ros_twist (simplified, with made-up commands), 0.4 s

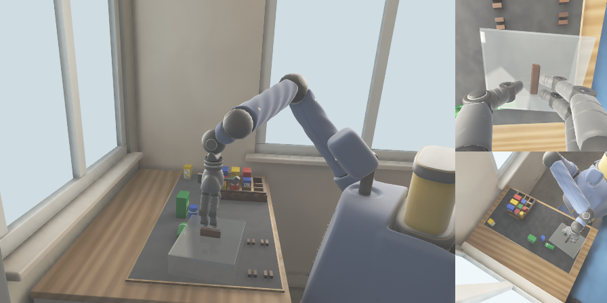R 440 319 149, 0 -1 -100, -46 89 -1, 28, tips 0 -26 176, 15 25 178, -15 25 178. Base. Camera -148 1041 672, 57 -77 -30, -79 -61 4

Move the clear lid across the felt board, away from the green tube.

twist: {linear: {x: -0.005, y: 0.015, z: -0.003}, angular: {x: 0.00, y: 0.00, z: -0.03}}
gripper: {position: 0.028}
thumb: {thumb_x: 0.000, thumb_y: 0.000, thumb_z: 0.000}
index: {index_x: 0.000, index_y: 0.000, index_z: 0.000}
middle: {middle_x: 0.000, middle_y: 0.000, middle_z: 0.000}
cmd_vel: {linear: {x: 0.000, y: 0.000}, angular: {z: 0.000}}
